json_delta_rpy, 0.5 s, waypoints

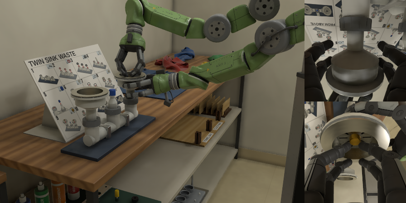R 519 -328 198, 25 40 -88, -85 53 0, 13, tips 18 -15 146, 18 14 147, -18 14 147, -18 -14 147. L 505 -334 145, 80 -56 -21, 58 82 0, 82, tips 18 49 147, 18 -49 147, -18 -52 146, -18 52 146. Base. Camera 836 884 492, -30 -90 -31, -95 32 0

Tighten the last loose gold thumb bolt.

{"right": {"position": {"x": -0.2, "y": -0.3, "z": -6.0}, "rotation": {"roll": -0.1, "pitch": 0.0, "yaw": -0.1}, "grip": 0.00, "thumb": {"thumb_x": 0.0, "thumb_y": 6.0, "thumb_z": 0.0}, "index": {"index_x": 0.0, "index_y": -6.0, "index_z": 0.0}, "middle": {"middle_x": 0.0, "middle_y": -6.7, "middle_z": -0.2}, "ring": {"ring_x": 0.0, "ring_y": 6.3, "ring_z": -0.1}}, "left": {"position": {"x": 0.2, "y": -0.1, "z": 0.0}, "grip": 0.66, "thumb": {"thumb_x": 0.0, "thumb_y": 0.1, "thumb_z": 0.0}, "index": {"index_x": 0.0, "index_y": 0.1, "index_z": -0.7}, "middle": {"middle_x": 0.0, "middle_y": 42.0, "middle_z": -6.6}, "ring": {"ring_x": 0.0, "ring_y": -42.2, "ring_z": -7.1}}}
